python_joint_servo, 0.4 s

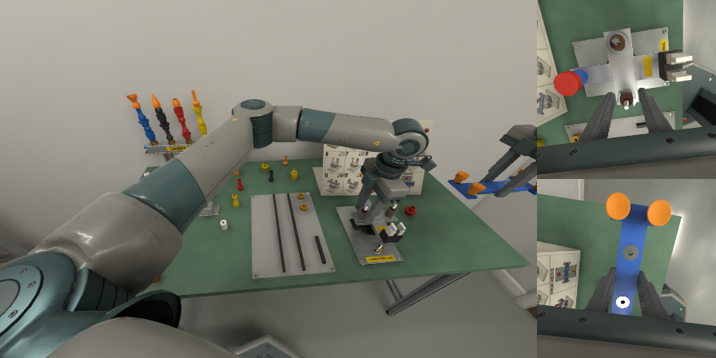R joints 95 36 -84 54 88 -100 -101, 767 -388 197, 0 0 -100, -86 -50 0, 37. L joints 91 7 -90 89 -89 90 23, 582 -74 116, 0 0 -100, -86 -51 0, 45. Torso joints 700. Base. Head 26 42. Camera 133 34 582, 66 33 -67, 44 -90 0
right.servo_j([1.663, 0.621, -1.461, 0.948, 1.533, -1.740, -1.771])
right.gripper.move(0.037)
left.servo_j([1.596, 0.118, -1.571, 1.556, -1.551, 1.570, 0.400])
left.gripper.move(0.045)
torso.move(0.700)
base.move(0.000, 0.000, 0.000)
head.move(0.453, 0.733)

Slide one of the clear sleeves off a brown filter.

right.servo_j([1.664, 0.622, -1.460, 0.950, 1.533, -1.742, -1.769])
right.gripper.move(0.026)
left.servo_j([1.596, 0.118, -1.571, 1.558, -1.550, 1.571, 0.401])
left.gripper.move(0.027)
